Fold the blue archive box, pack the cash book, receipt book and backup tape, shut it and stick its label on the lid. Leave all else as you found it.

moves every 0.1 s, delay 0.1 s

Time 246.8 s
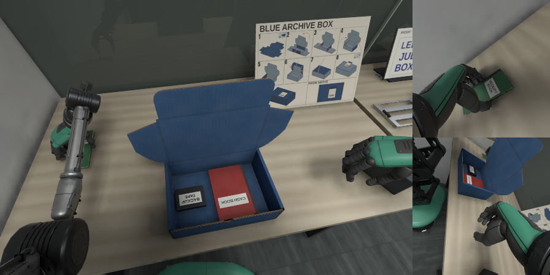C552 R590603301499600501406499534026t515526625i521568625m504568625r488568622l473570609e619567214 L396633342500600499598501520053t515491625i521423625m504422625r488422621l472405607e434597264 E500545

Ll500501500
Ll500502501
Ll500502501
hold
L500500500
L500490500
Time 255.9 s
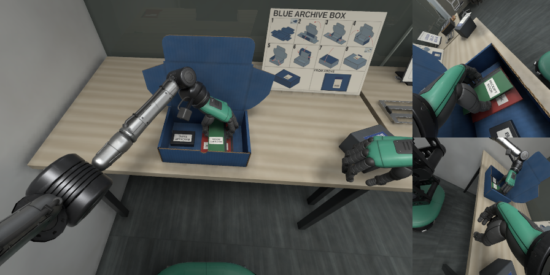C552 R590604301499600501406499534026t515526625i521568625m504568625r488568622l473570609e620567214 L511626349500600499400500506053t515491624i521423625m504423625r487423622l473410609e443581284 E500545

hold
hold
hold
hold
R483487514505498497500t500494500i500505500m500505500r500505500l500506500 Lt499489499i500506499m500504499r500501500
R466474529510495494500t500489500i500511500m500511500r500511500l500510500 Lt500501500i500501500m500501500r500501500
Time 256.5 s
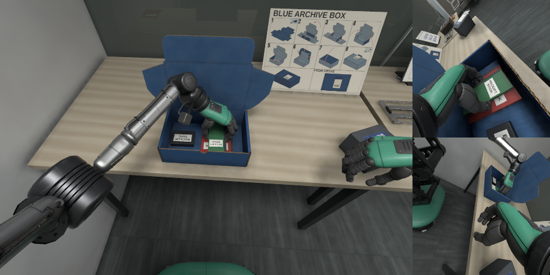C552 R590604301499600501406499534026t515526625i521568625m504568625r488568622l473570609e620567214 L510629349500600499400500506053t515491624i521423625m504423625r487422622l473410609e444581284 E500545

R455467539512491493500t500484500i500515501m500515500r500515500l500513500 Li500499500m500499500r500499500l500499500
R456470539512489493500t500483500i500517500m500517500r500517500l500513500 Lt500501500i500498500m500498500r500498500l500498499
R468479530509490495500t500485500i500514500m500514500r500514500l500511499e516447538 L500499500t500501500i500497500m500497500r500497500l500497499
R479488519507491498500e509456525 L500498500t500502500i500497500m500497500r500496500l500496499
R488494513504493499500l500503499e503476518 L500497499t500506500i500490500m500490500r500489500l500493497
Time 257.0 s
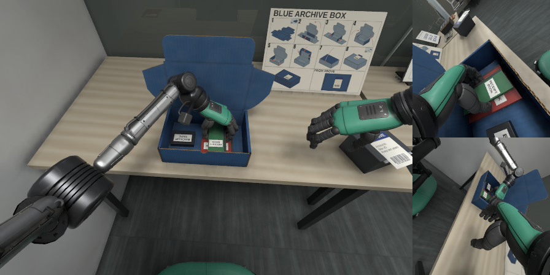C552 R572591317509598518402505521068t515506625i521589626m504588626r487589622l472588609e628549231 L511628349500600499400500506058t515493624i521421625m504421625r488421622l473411609e444581283 E500545

R490494513504494499500e497510515 L500496500t500504500l499494498
R489494514504494499500l500501500e491534518 L500498500t500501500l499496499
R486494513503492499500e488538520 L500498500t500498500l499499500
R485494515504491498500l500502500e486533524 L500496500l500502501
R477490525506485497500 L500481499l500502501
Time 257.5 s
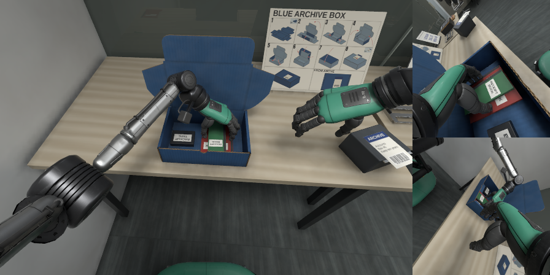C552 R566588324508596525401506509076t515501625i521592626m504592626r487592622l472592608e625553241 L510627349500600499400500506071t515497624i521411625m504411625r487410622l472405607e443581284 E500545

R466487536508479496500 L499466498l500503501
R458483544511475494500 L493455499503503500500
R456483545513476493500 L484454501505505501500
R455481544516479492500 L469455504510509502500
R457480540517482492500 L458458506515513503500
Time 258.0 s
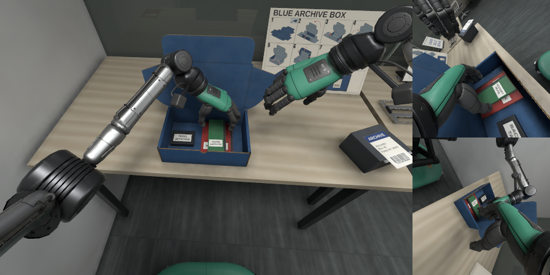C552 R549582342504591541404515476076t515501625i521592626m504592626r487592622l473592608e609565266 L508611349500600503400500509070t515496624i521411625m504411625r487410622l472409608e439579285 E500545

R470486526513489494500 L449463507518516504500
L446464508519517505500
L445464508519517505500
L445464509520517504500
L445465509520517504500
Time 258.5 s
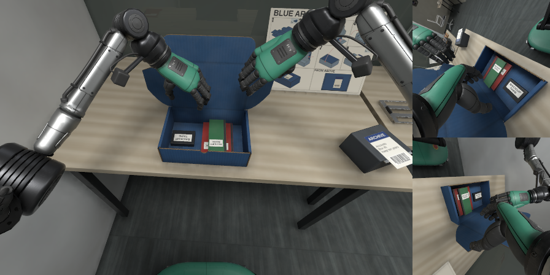C552 R537576354503582557411528464076t515501625i521592626m504592626r487592622l473592608e600564279 L484592354498594533406487533070t515496624i521411625m504411625r487410622l472409608e423574285 E500545

L446467509519516504500
L463477506512511503500
R500499500 L484490503
hold
hold
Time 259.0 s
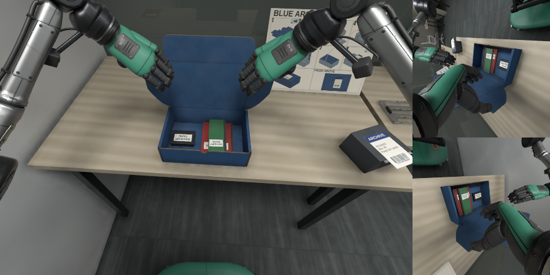C552 R537576354503582557411528464076t515501625i521592626m504592626r487592622l473592608e600564278 L463578359504583556416473547070t515496624i521411625m504411625r487410622l472409608e410569282 E500545

L501500500
R500501504500496498500t500503500i500496500m500495500r500496500l500494501 L500500505501503503500t500495500i500505500m500505500r500505500l500508501
R502503514500489493500t500508500i500490500m500490500r500490500l500489501 L499502515502510507500t500489500i500510500m500511500r500511500l500513501
R504504524500484489500t500510500i500489500m500488500r500488500l499489500 L499503524502515511500t500488500i500512500m500512500r500512500l500513500
R504504528501482487500t500510500i500489500m500488500r500488500 L499504529502517512500t500489500i500512500m500512500r500512500l500511500
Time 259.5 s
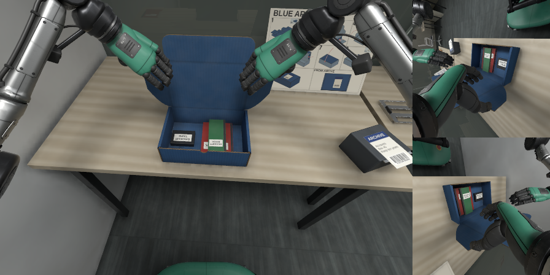C552 R537577356503582557414531459068t515504625i521588626m504587626r487588622l473585610e598563281 L463578362504583556420469551060t515491624i521416625m504416625r487415622l472417609e412567285 E500545

R503508525500484489500t500509500i500488500m500488500r500488500l499493499 L498507526502516511500t500490500i500512500m500511500r500512500l500512500
R502513517500488492500t500509500i500488500m500487500r500488500l500489500 L499512518501512508500t500491500i500512500m500511500r500512500l500505500
R500519510500493495500t500509500i500487500m500488500r500488500l500489500 L501518511500507505500t500490500i500506500m500504500r500505500l500505500
R498524505t500511500i500494500m500494500r500494500l500495500 L503524506t500498500i500505500m500504500r500501500l500503500
R498524502499502501500t500501500m500499500r500495500l500497500 L503525502499498500500t501499499i500502499m501500500r500501500l500506500
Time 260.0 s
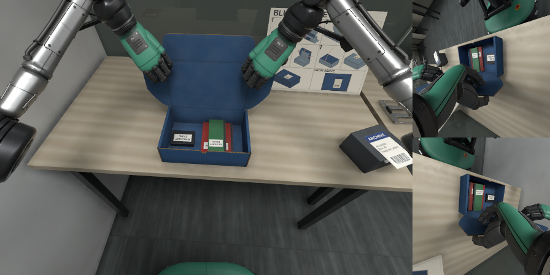C552 R538582367502582558433544441035t515518625i521568626m504567626r487568622l472569609e590558289 L463584372504582557440457567028t514477625i521434626m504433625r488432622l472431609e420559292 E500545

R497519500498507504500t501504499i500499499m500500499r500499499l500496500 L502521500498493496500t501494498i500504499m500501500r500501500
R497512499497512508500t502510498i500496499m500498499r500498499 L502512498496488493500t502486497i500505498m500502499r500502500l500501500
R497505497496516511500t503516496i500494498m500497498r500498499 L502506497495483490500t502485497i500505499r500502499l500502500
R498500496497518512500t502513497r500499500 L501500496495482489500t502488498i500505499m500503499
R498497495497517510500t502511498i500495499m500496499 L500498495496483490500l499502500
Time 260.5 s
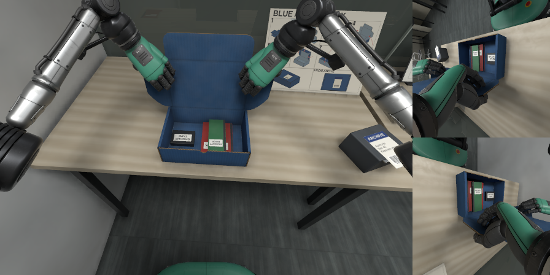C552 R537589367502584554422536448022t514525623i521562624m504564624r488564621l473565609e590563287 L464591372504585553429465561017t514469622i521440624m504435624r488433621l474434609e419563290 E500545

R499496494498515509500 L500497494496485492500t501495499i500503500m500503500
R499496494498513508500i500497500m500497501 L501496493497486493500t501495499i500503500m500503500
R499496494499513507500t501505499i500497499m500497500 L501496493498487493500m500503500
R498496494499513507500i500496500m500496500 L501497493498488493500m500503500
R497497494499513507500t501505499l498498500 L502497493498488493500t501499500r500499501l498502500
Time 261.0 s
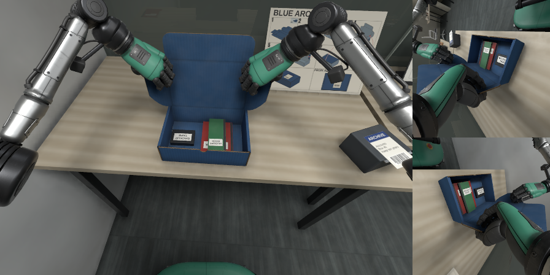C552 R536588363502587550408521468009t515534622i521556623m504559624r488564621l475566609e594567281 L464590368503587549412479543006t514463622i521445624m504439624r488434621l475433609e416569286 E500545

R497497494499512507500t501503500i500499501 L504497493498487493500t501501501i500499501m500500501
R496497494500513507500t502501501 L505498493499487493500t502502501i500498501
R494497494500514508500t502500501i500502501m500500501r500501500 L506498493499486492500t502502501i500498501
R494497495500516508500t502499501 L507498494499485491500t502502500m500499500
R493498496501517509500t502499500i500502501 L508498494499483490500t502501500i500498500
